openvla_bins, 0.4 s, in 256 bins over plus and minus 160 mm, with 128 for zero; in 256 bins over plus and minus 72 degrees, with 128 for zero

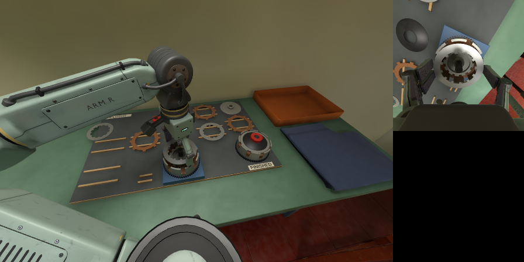R -51 56 456, 0 70 71, 54 60 -59, 102. Base. Camera 1314, 0 -70 -71

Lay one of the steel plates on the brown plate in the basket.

128 130 130 128 128 128 204 128 128 128
